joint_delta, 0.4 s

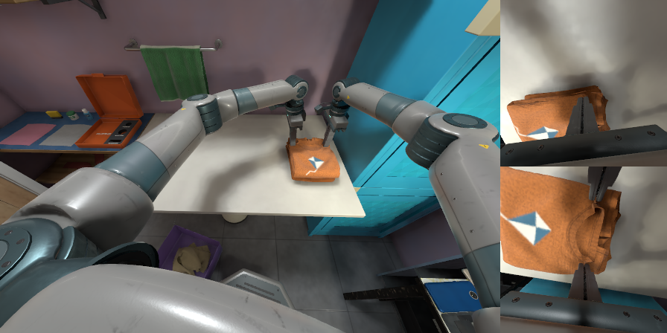R joints 87 10 -98 45 -90 83 -72, 800 -136 63, 2 -7 -100, 95 31 0, 2. L joints 80 11 -80 61 80 -84 -23, 752 15 70, 5 -15 -99, 95 31 0, 2. Torso joints 662. Base. Head 18 50. Camera 131 24 602, 61 20 -77, 31 -95 0

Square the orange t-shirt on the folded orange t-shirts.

R501507499514500500507505 L500500500499500500499498 B500500500
